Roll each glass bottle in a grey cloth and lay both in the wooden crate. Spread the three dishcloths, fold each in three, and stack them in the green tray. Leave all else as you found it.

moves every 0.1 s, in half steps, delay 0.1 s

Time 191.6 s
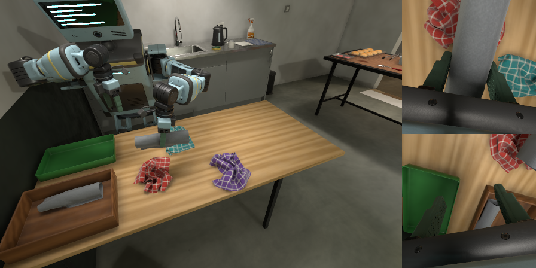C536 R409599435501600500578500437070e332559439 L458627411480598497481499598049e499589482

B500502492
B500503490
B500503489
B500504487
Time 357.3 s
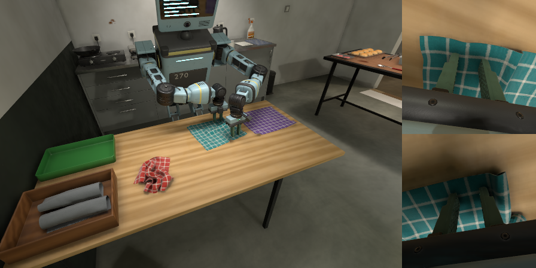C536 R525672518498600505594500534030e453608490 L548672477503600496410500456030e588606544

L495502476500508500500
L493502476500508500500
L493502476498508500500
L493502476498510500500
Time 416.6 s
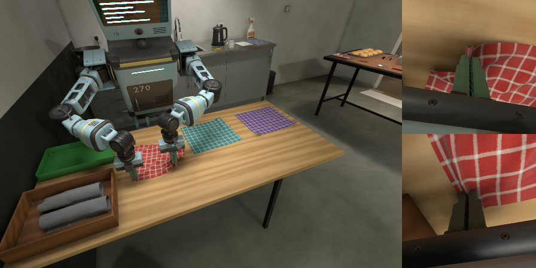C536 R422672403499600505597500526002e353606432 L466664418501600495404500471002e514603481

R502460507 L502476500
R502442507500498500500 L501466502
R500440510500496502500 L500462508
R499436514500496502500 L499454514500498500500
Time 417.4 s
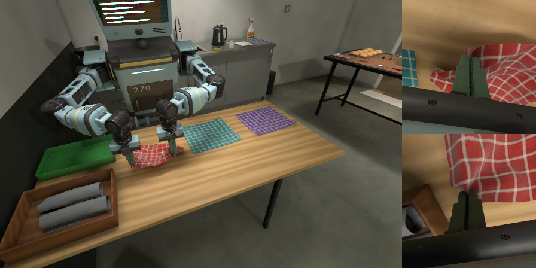C536 R421648409498600505595500530002e348595431 L466647423501600495405500469002e519594481

R495430528 L495434530500496500500
R495432530502496500500 L495436532502496500500
R492434533500494500500 L492438535502496500500
R491436539e490462500 L488440540
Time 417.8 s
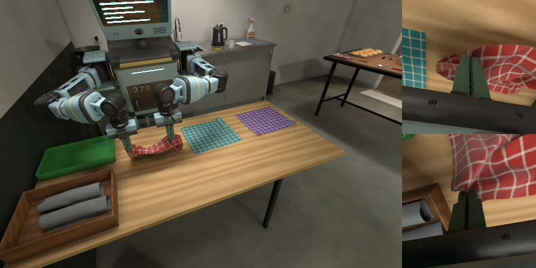C536 R420635414498600505594500533002e347590430 L465634428502600495406500467002e521589482

R489442547e483450502 L486444548e515458508
R486444552502500500500e481454504 L487446553e516446510
R485448554e480456506 L485448554e514452510
R485450554e482452508 L483450555e508448508
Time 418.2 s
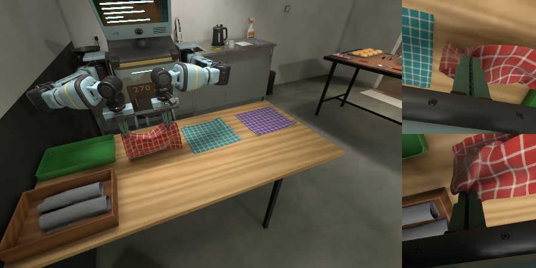C536 R417621425498600505594500535002e342579431 L461620440502600495406500466002e525578484

R485448556e484458508 L485448556e506446510
R484452558e486470507 L485452556e504458509
R482458557 L484458558
R480466557 L482466557e504468509
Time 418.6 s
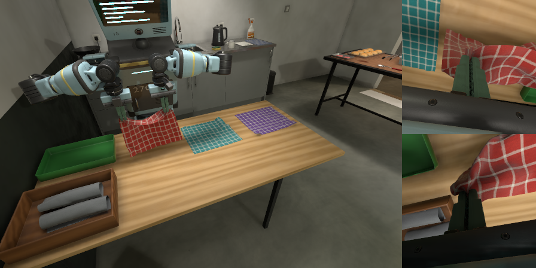C536 R414611436498600504594500535002e339573432 L458611450502600495406500466002e526570486

R480472559 L480472559e501452513
R479478561 L477480560e498458510
R479482561 L477482560
R479486561 L477486560
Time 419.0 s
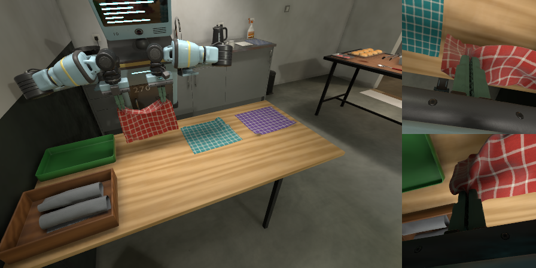C536 R409605449498600504594500534002e337568434 L454605463502600495406500466002e527561488

R480488557 L480488557
R487492536 L487492536
hold
R500500500
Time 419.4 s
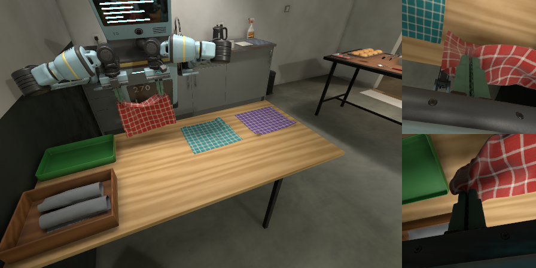C536 R405602460498600504594500534002e335566435 L450602474502600495406500466002e525558488

hold
hold
hold
hold
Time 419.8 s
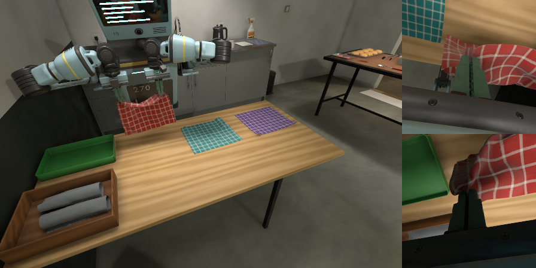C536 R405602460498600505594500534002e335566435 L450602474501600495406500466002e525558488

hold
hold
hold
hold
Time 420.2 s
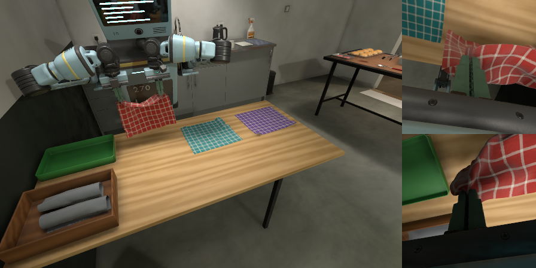C536 R405602460498600505594500534002e335566435 L450602474502600495406500466002e525558488

hold
hold
hold
hold
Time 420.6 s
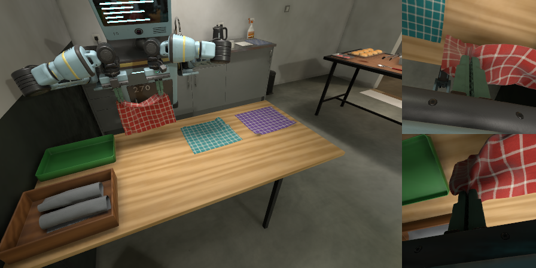C536 R405602460498600505594500534002e335566435 L450602474502600495406500466002e525558488

hold
hold
hold
hold
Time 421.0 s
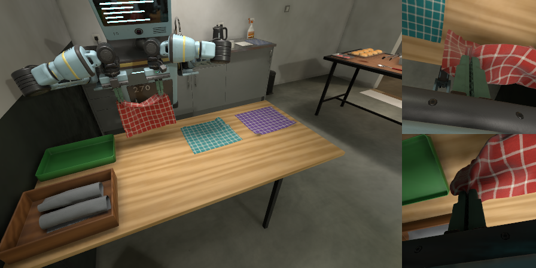C536 R405602460498600505594500534002e335566435 L450602474502600495406500466002e525558488

hold
hold
hold
hold
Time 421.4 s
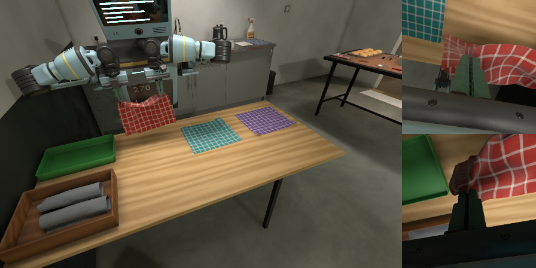C536 R405602460498600505594500534002e335566435 L450602474502600495406500466002e525558488

hold
hold
hold
hold
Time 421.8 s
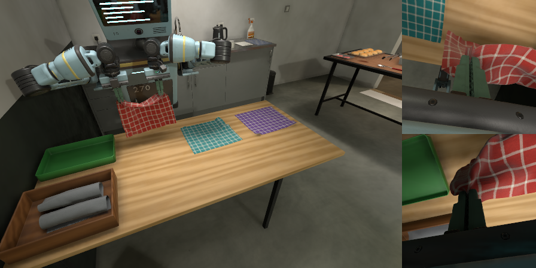C536 R405602460498600505594500534002e335566435 L450602474502600495406500466002e525558488

hold
hold
hold
hold
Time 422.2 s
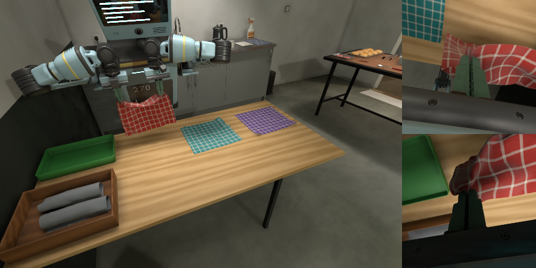C536 R405602460498600505594500534002e335566435 L450602474502600495406500466002e525558488

hold
hold
hold
hold
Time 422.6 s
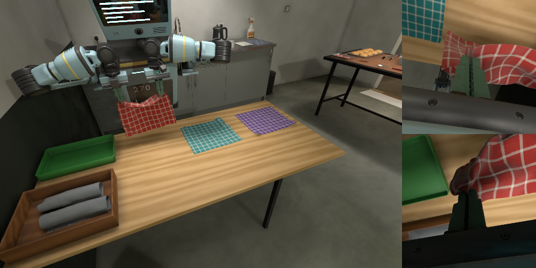C536 R405602460498600505594500534002e335566435 L450602474502600495406500466002e525558488

hold
hold
hold
hold
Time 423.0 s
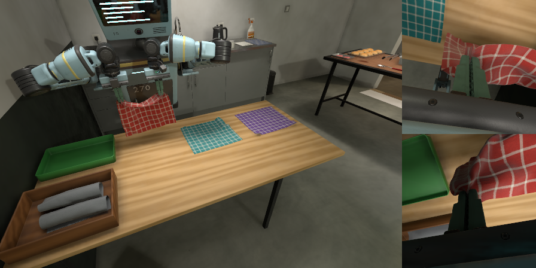C536 R405602460498600505594500534002e335566435 L450602474502600495406500466002e525558488

hold
R502518492 L507518496
R504538484 L513538489
R505546481 L514546483
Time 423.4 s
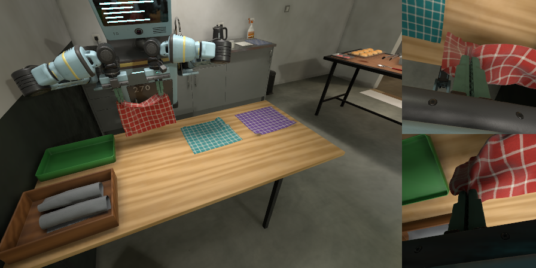C536 R406603459498600505594500534002e335567435 L450603474502600495406500466002e526559488

R506544477e492522498 L515544481
R507542471e494520499 L514540477
R510538467 L513538470
R513536464 L515536464
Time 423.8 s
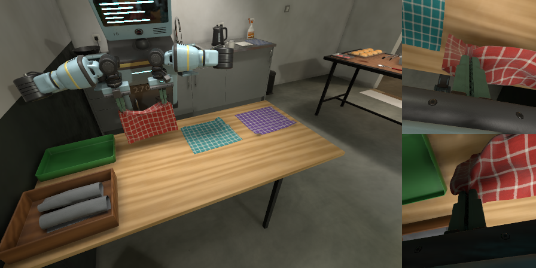C536 R407613454498600505594500535002e334572434 L454613470502600495406500466002e528566488

R513534462 L516534461
R514534460 L516534461
R514534460 L515534462
R514534460 L515534462
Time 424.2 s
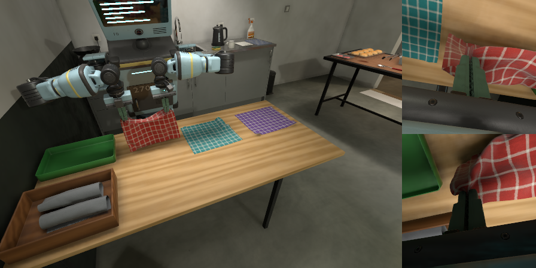C536 R410621446498600505594500535002e335577433 L457620462502600495406500466002e530571488

R514534460 L514534460e499514498
R513536462 L513536462
R513534462 L513534462
R511534464 L513534464
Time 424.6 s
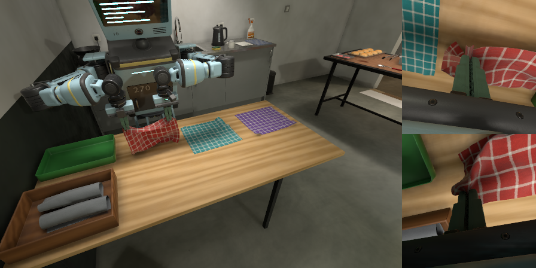C536 R413628438498600505594500534002e337582432 L460628453502600495406500466002e530575488

R511534464 L513534464
R513536464 L512534466
R512534466 L512534466
R512534466e513508497 L512534466
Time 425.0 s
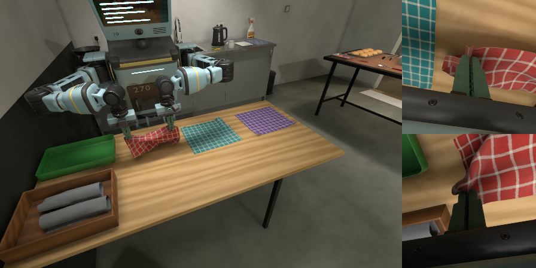C536 R415636430498600505594500534002e339586432 L463636446502600495406500466002e529580487

R512534466 L512534466
R512532466 L512534466
R512536466 L512534466
R512534466 L512534466
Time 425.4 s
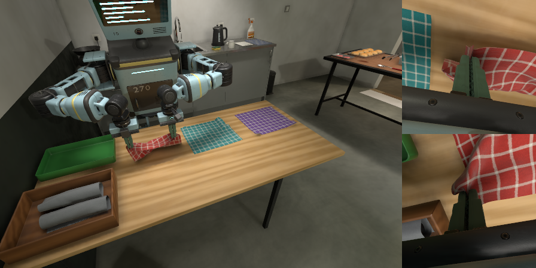C536 R418643423498600505594500534002e343588431 L466643438502600495406500466002e528584486

R512534466 L512536466
R512534466 L512534466
R510536465 L512534466
R512534468 L512534466
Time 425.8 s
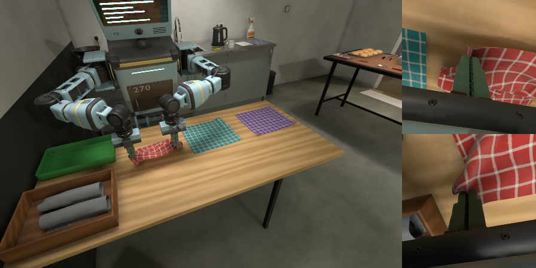C536 R421651415498600506594500534002e347592430 L468651431502600496406500466002e525588484

R512534468 L512534468
R511534470 L511534472
R509532471 L511534472
R508532473 L508534473
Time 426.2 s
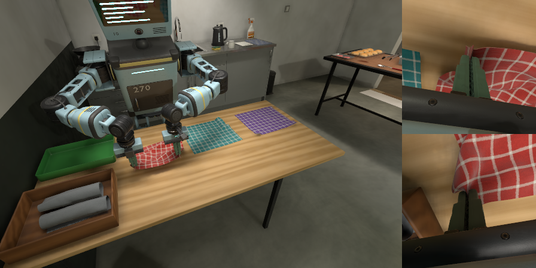C536 R423658408498600506594500534002e352595430 L471658424502600495406500466002e522592483

R508534475 L508534475
R510534476 L510532474
R510530476 L510530476
R506520485 L506520485
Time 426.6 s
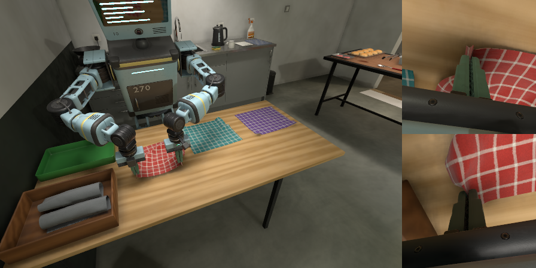C536 R426666403498600506594500534002e356598430 L473665418502600496406500466002e518596481

hold
hold
hold
hold
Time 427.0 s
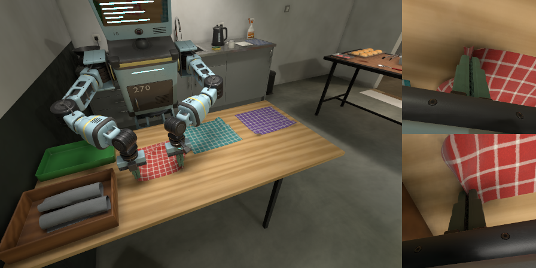C536 R426668401498600505594500534002e358600430 L473668416502600495406500466002e517597481

hold
R503512497 L499512496
R506524493 L498524491
R503522497 L499522494
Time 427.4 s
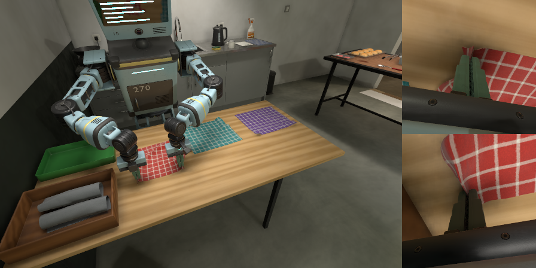C536 R427671400498600506594500534002e359601430 L473671416502600496406500466002e515599480

hold
R500500500
hold
hold
